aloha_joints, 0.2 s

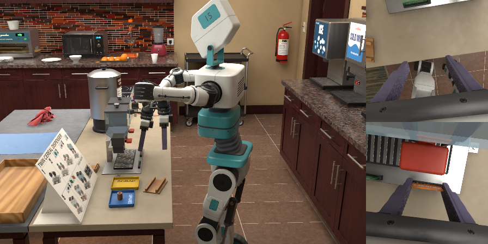R joints 86 3 -108 83 -99 61 -117, 468 80 851, 15 16 -98, 35 -93 -10, 63. L joints 107 47 -116 139 87 -72 110, 289 169 928, 0 -1 -100, 35 -94 1, 80. Torso joints 398. Base. Camera -427 1995 1713, 30 -90 -32, -95 -32 0
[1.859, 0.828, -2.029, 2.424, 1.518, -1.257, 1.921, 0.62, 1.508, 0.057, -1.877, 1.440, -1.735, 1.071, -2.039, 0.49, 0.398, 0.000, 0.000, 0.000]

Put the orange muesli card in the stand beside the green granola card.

[1.859, 0.829, -2.029, 2.424, 1.518, -1.256, 1.920, 0.62, 1.508, 0.027, -1.894, 1.421, -1.747, 1.091, -2.026, 0.44, 0.398, 0.000, 0.000, 0.000]
